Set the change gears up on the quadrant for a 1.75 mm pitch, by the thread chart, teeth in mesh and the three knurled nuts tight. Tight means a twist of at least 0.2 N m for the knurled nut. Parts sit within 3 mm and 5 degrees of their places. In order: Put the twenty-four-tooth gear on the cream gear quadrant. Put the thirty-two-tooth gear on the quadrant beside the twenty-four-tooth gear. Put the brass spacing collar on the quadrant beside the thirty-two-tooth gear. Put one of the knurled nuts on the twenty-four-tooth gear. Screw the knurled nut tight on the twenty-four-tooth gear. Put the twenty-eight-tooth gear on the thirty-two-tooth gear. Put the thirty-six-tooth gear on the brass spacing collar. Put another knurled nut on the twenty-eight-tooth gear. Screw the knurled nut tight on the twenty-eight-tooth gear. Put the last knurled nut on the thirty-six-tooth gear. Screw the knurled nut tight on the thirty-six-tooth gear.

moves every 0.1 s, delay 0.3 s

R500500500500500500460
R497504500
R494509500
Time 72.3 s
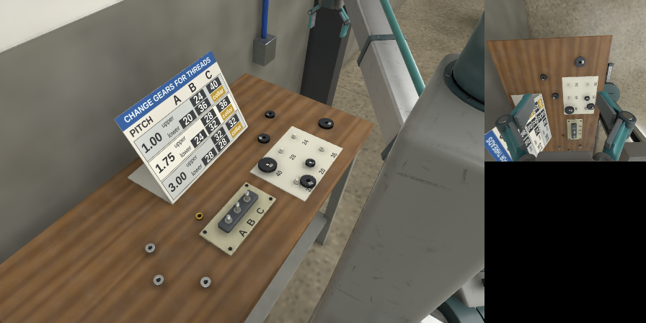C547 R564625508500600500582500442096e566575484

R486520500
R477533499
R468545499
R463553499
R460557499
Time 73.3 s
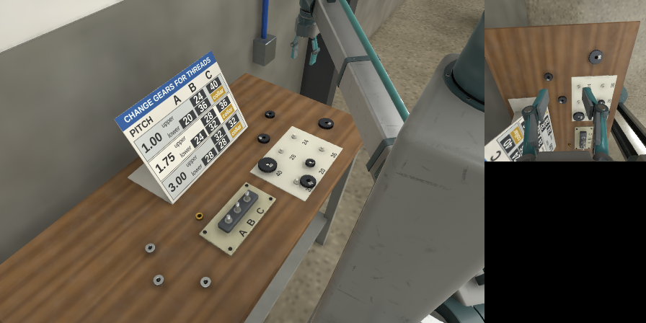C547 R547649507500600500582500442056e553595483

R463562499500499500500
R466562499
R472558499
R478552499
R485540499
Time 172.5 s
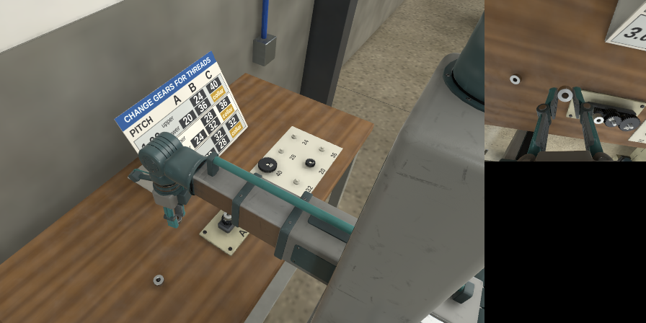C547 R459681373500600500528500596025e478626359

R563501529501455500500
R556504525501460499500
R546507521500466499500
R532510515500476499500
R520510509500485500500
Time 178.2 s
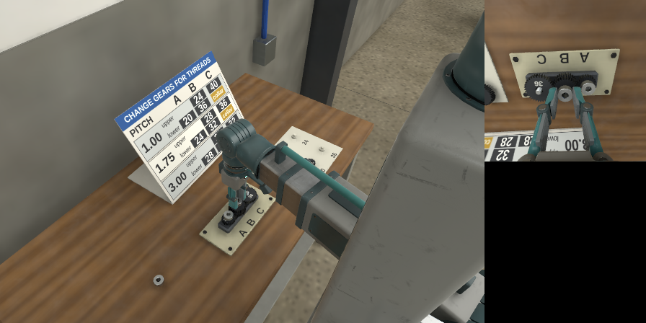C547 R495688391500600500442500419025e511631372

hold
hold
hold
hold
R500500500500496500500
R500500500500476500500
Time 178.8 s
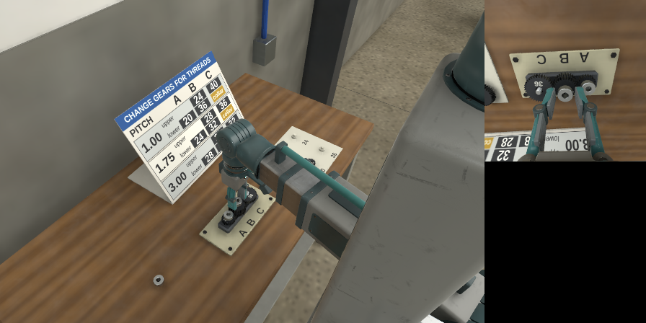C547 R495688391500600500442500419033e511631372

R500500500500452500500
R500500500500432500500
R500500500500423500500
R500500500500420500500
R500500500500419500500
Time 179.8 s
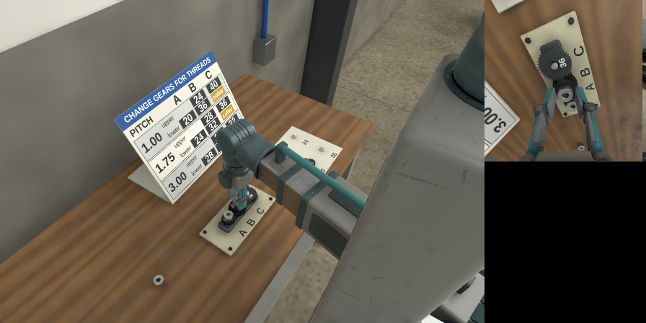C547 R495688391500600500567500426033e511631372

R500500500500419500500
R500500500500419500500
R500500500500418500500
R500500500500418500500
R500500500500418500500
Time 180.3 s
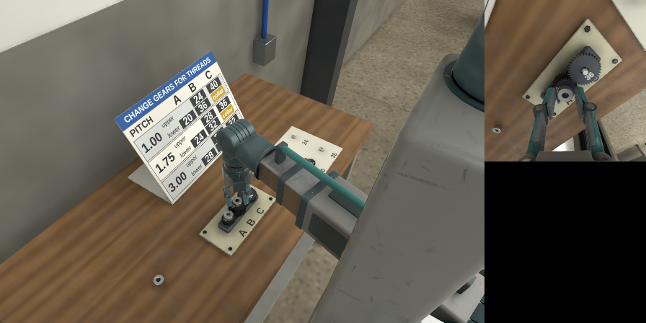C547 R495688391500600500596500527033e511631372

R500500500500418500500
R500500500500419500500
R500501500501419500500
R500501500501419500500
R500500500501418500500
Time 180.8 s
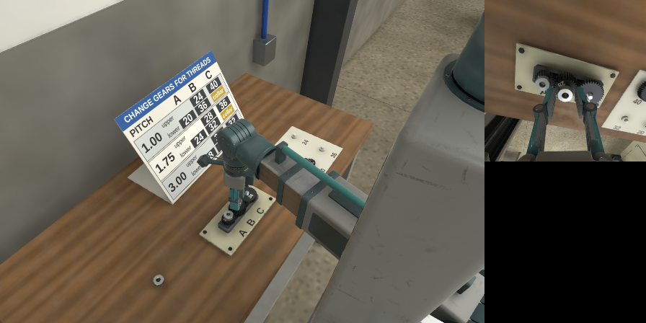C547 R495688391500600500519500598033e511631372

R500500500500418500500
R500500500500418500500
R500500500500419500500
R500500500500419500500
R500500500500421500500
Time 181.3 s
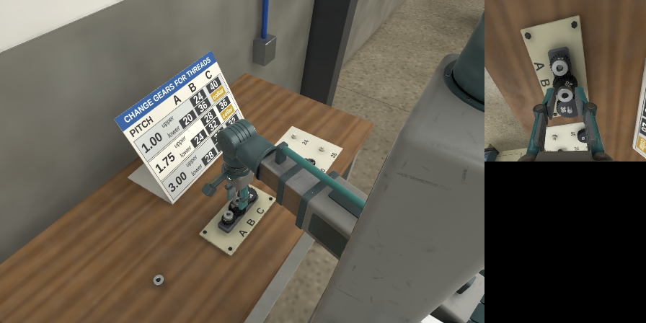C547 R495688391500600500429500570033e512631372

R500500500500436500500
R500500500500454500482
R500500500500474500500
hold
hold
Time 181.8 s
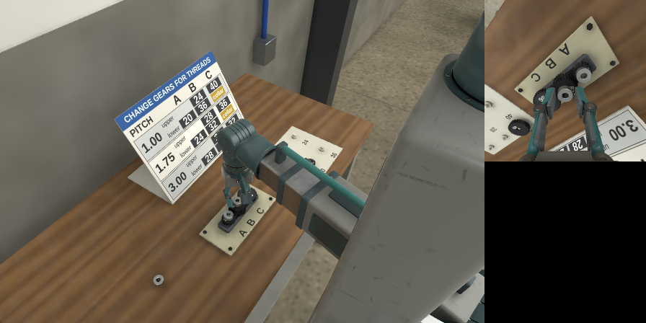C547 R495688391500600500406500466033e511631372

hold
hold
hold
hold
R500500500500523500500
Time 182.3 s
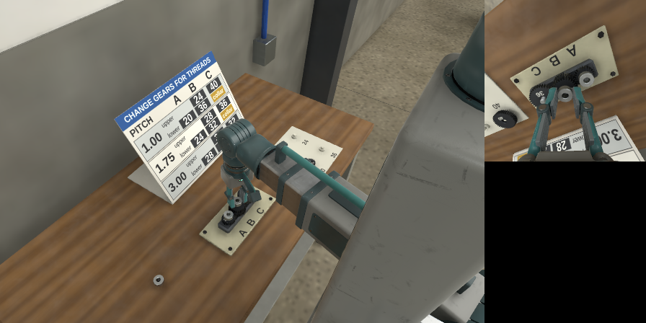C547 R495688391500600500413500451025e511631372

R500500500500546500500
R500500500500566500500
R500500500500574500500
R500500500500576500500
R500500500500577500500
R500500500500577500500
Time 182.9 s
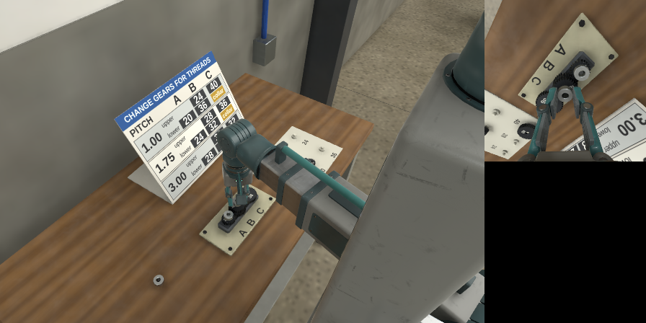C547 R495688391500600500400500495025e512631372

R500500500500578500500
R500500500500578500500
R500500500500578500500
R500500500500577500500
R500500500500577500500
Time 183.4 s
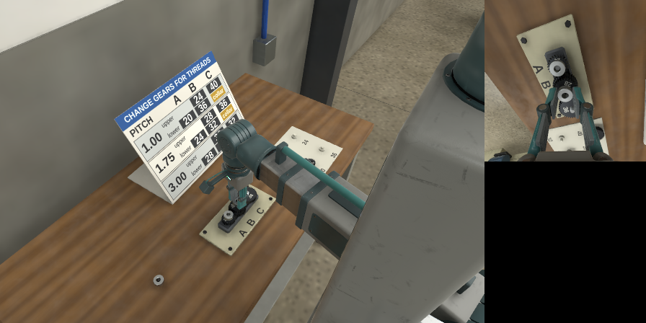C547 R495688391500600500445500584025e512631372

R500500500500577500500
R500500500500578500500
R500500500500578500500
R500500500500578500500
R500500500500577500500
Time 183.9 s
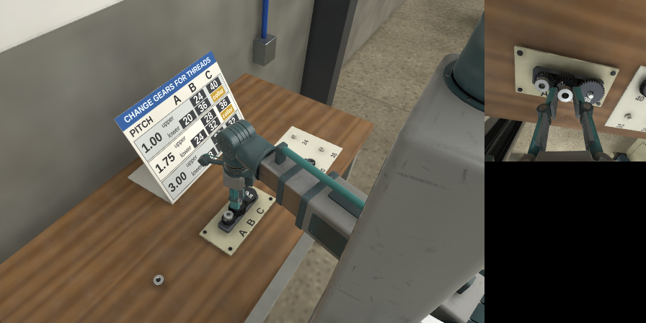C547 R495688391500600500545500589025e511631372

R500500500500577500500
R500500500500577500500
R500500500500577501500
R500500500500578501500
R500500500500578501500
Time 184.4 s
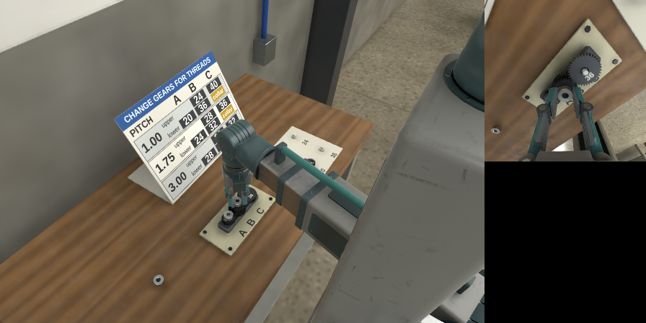C547 R495688391501600500600499506025e511631372

R500500500500578500500
R500500500500577500500
R500500500500577500500
R500500500500577500500
R500500500500577500500
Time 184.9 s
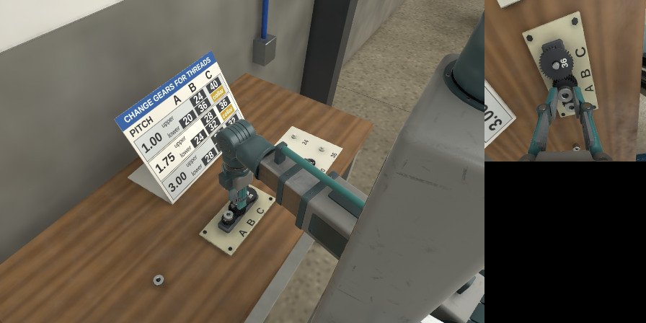C547 R495688391500600500555500417025e511631372

R500500500500574500500
R500500500500555500500
hold
hold
hold
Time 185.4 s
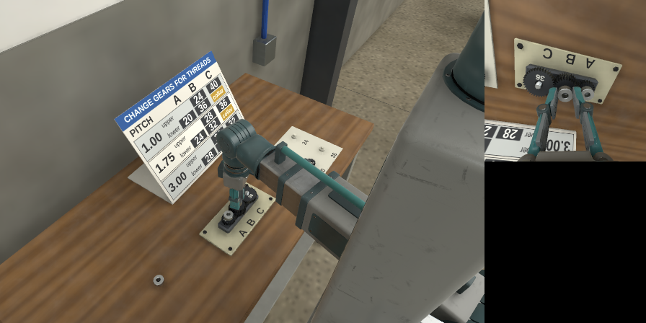C547 R495688391500600500458500409025e511631372

hold
hold
R500500500500500500515
R500500500500500500508
hold
hold
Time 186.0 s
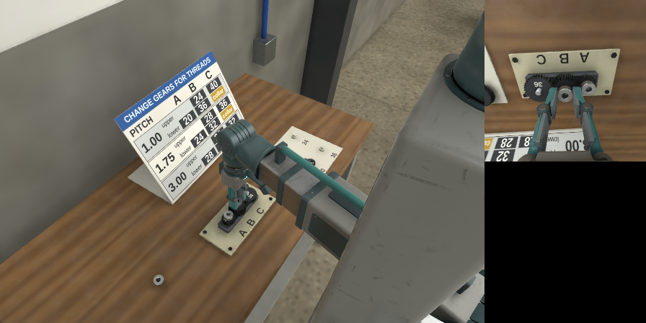C547 R495688391500600500442500419025e511631372

R500500500500496500500
R500500500500476500500
R500500500500452500500
R500500500500433500500
R500500500500423500500
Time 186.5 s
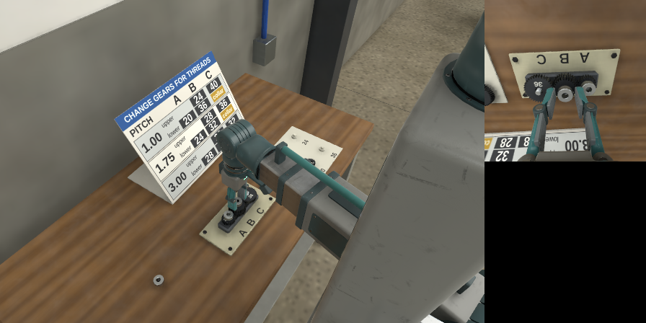C547 R495688391500600500443500418033e511631372

R500500500500420500500
R500500500500419500500
R500500500500418500500
R500500500500418500500
R500500500500418500500
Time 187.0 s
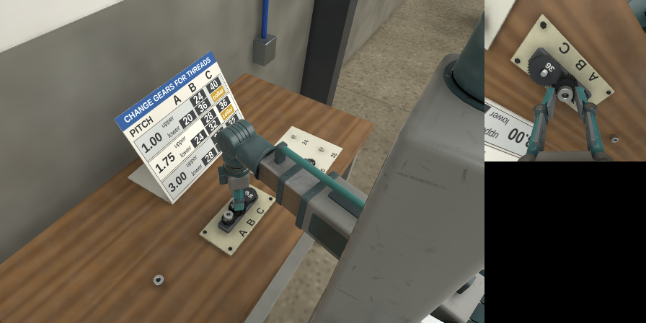C547 R495688391500600500530500404033e511631372

R500500500500419500500
R500500500500419500500
R500500500500419500500
R500500500500418500500
R500500500500418500500
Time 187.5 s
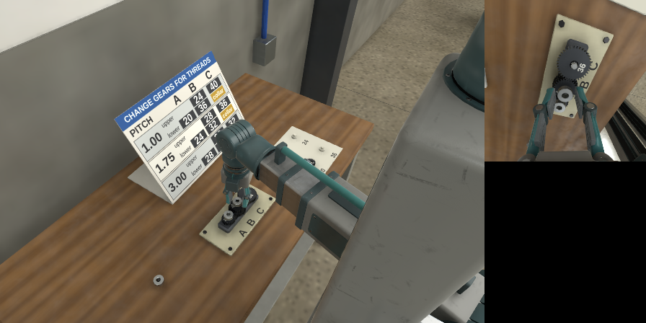C547 R495688391500600500599500483033e511631372

R500500500500418500500
R500500500500418500500
R500500500500419500500
R500500500500419500500
R500500500500419500500
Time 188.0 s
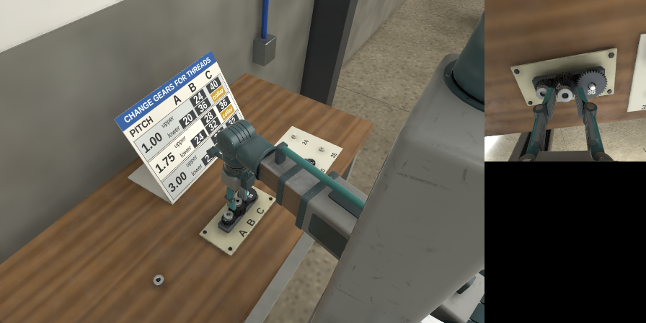C547 R495688391500600500560500580033e511631372

R500500500500418500500
R500500500501418500500
R500500500501418500500
R500500500501418500500
R500500500500419500500
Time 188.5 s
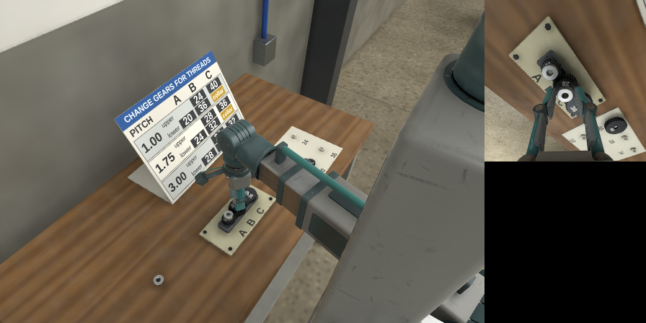C547 R495688391500600500455500590033e511631372

R500500500500419500500
R500500500500422500500
R500500500500436500500
R500500500500454500482
R500500500500474500500
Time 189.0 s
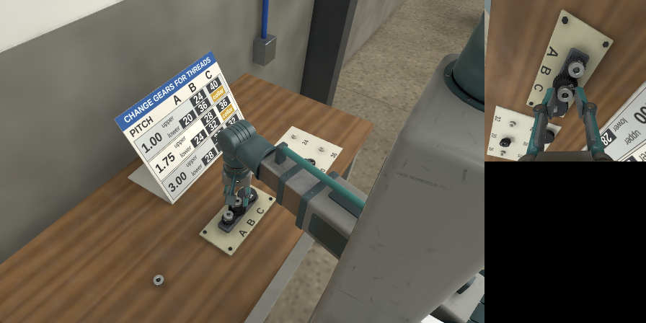C547 R495688391500600500400500501033e512631372

hold
hold
hold
hold
hold
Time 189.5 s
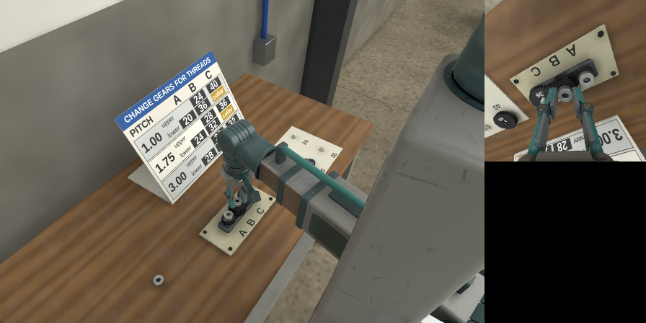C547 R495688391500600500412500452025e512631372

hold
R500500500500523500500
R500500500500546500500
R500500500500566500500
R500500500500573500500
R500500500500576500500
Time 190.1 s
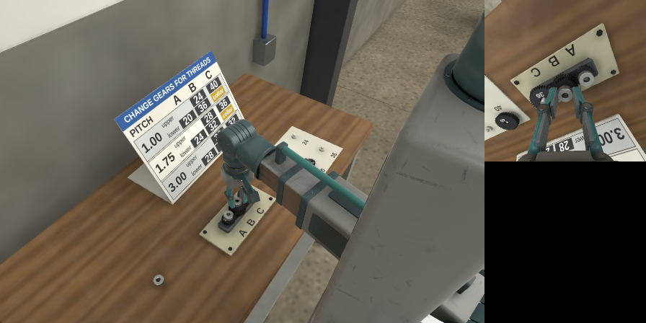C547 R495688391500600500408500460025e512631372

R500500500500577500500
R500500500500577500500
R500500500500577500500
R500500500500578500500
R500500500500578500500
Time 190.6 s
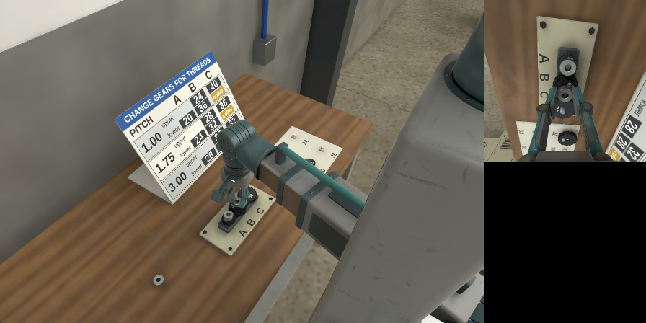C547 R495688391500600500416500554025e512631372

R500500500500578500500
R500500500500577500500
R500500500500577500500
R500500500500577500500
R500500500500578501500
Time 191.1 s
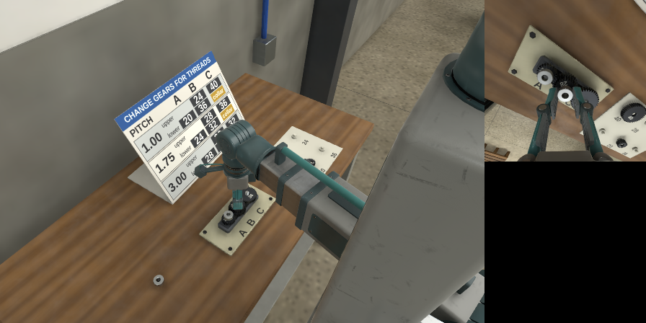C547 R495688391500600500505500600025e511631372

R500500500500578501500
R500500500500578500500
R500500500500577500500
R500500500500577500500
R500500500500577501500
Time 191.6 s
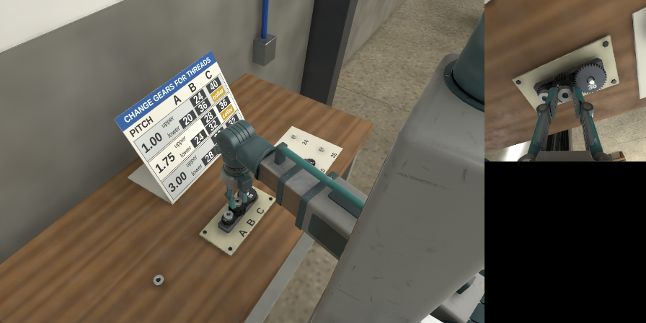C547 R495688391500600500589500546025e511631372

R500500500500577501500
R500500500500578501500
R500500500500578500500
R500500500500578500500
R500500500500577500500
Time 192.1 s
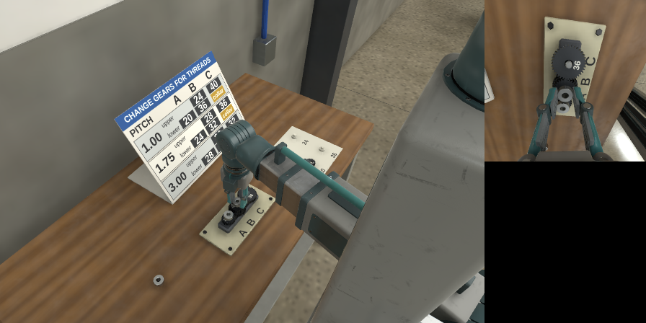C547 R495688391500600500585500447025e511631372

R500500500500577500500
R500500500500577500500
R500500500500574500500
R500500500500554500500
R500500500500532500500
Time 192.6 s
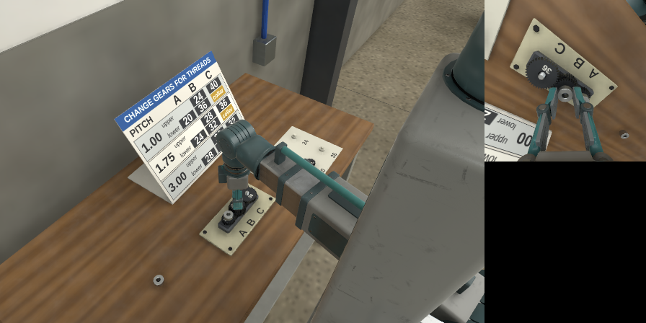C547 R495688391500600500496500400025e511631372

hold
hold
hold
hold
R500500500500500500514
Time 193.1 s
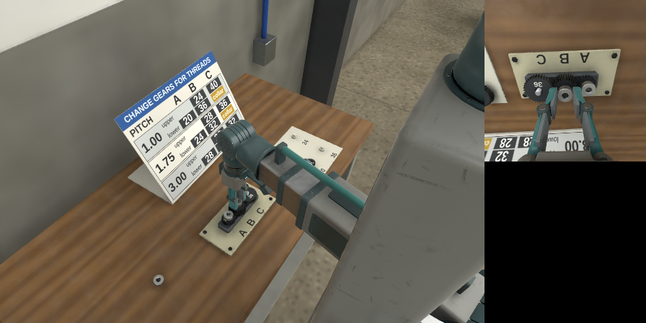C547 R495688391500600500442500419025e511631372

R500500500500500500508
hold
hold
R500500500500496500500
R500500500500475500500
R500500500500452500500
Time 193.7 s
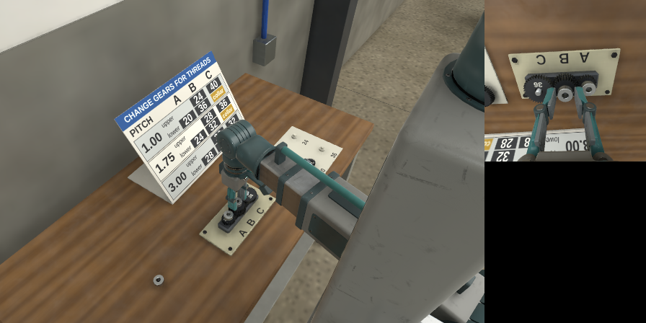C547 R495688391500600500441500419037e511631372

R500500500500432500500
R500500500500423500500
R500500500500420500500
R500500500500419500500
R500500500500419500500
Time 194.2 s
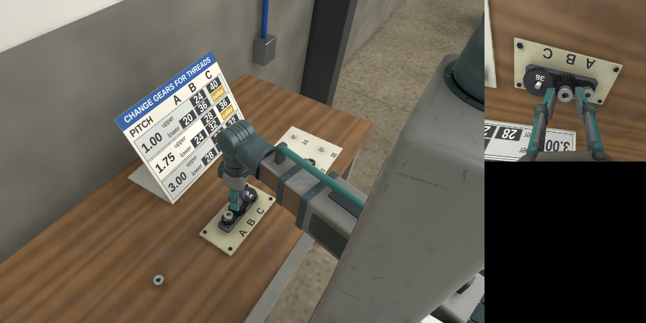C547 R495688391500600500477500403033e511631372

R500500500500418500500
R500500500500418500500
R500500500500418500500
R500500500500419500500
R500500500500419500500
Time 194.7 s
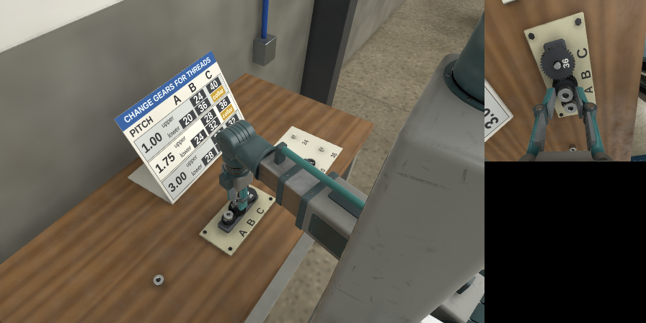C547 R495688391500600500575500434033e511631372

R500500500500419500500
R500500500500418500500
R500500500500418500500
R500500500500418500500
R500500500500418500500
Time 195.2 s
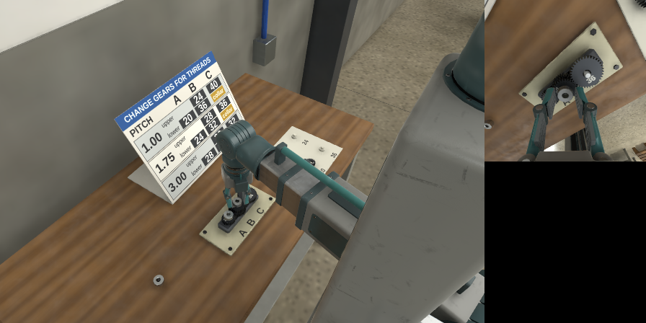C547 R495688391500600500593500537033e511631372

R500500500500419500500
R500500500500419500500
R500500500500419500500
R500500500500418500500
R500500500500418500500
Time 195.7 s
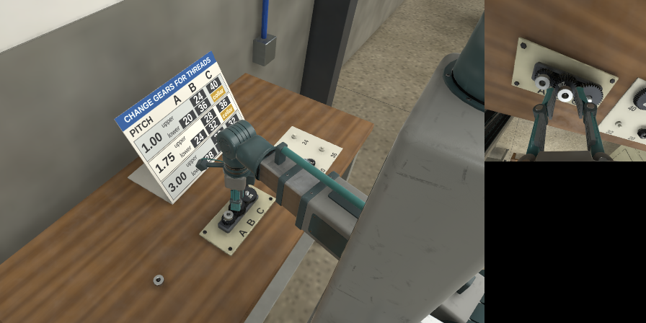C547 R495688391500600500519500598033e511631372

R500500500501418500500
R500500500501418500500
R500500499500419500500
R500500499500422500500
R500500500500436500500
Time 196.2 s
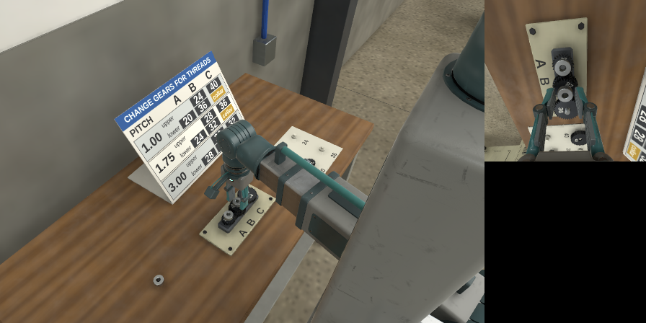C547 R495688391500600500415500553033e511631372

R500500500500454500482
R500500500500474500500
hold
hold
hold
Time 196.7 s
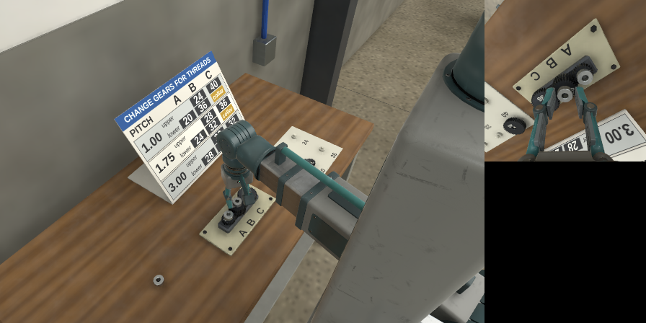C547 R495688391500600500408500461033e511631372

hold
hold
hold
hold
hold
